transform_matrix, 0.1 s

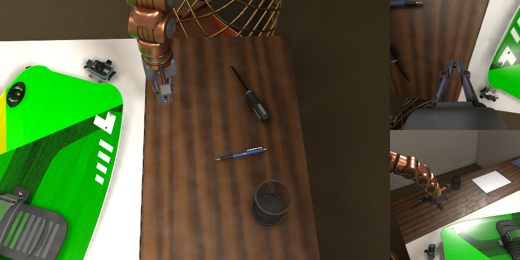R 589 369 119, 10 17 -98, 85 -52 0, 8. Camera 954 839 1082, -32 -33 -89, -70 72 -1
matrix: 0.510 0.854 0.098 0.589 0.837 -0.520 0.171 0.369 0.197 -0.005 -0.980 0.119; gripper: 0.008

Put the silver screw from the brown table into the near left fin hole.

matrix: 0.551 0.831 0.077 0.633 0.816 -0.556 0.154 0.348 0.171 -0.022 -0.985 0.124; gripper: 0.000
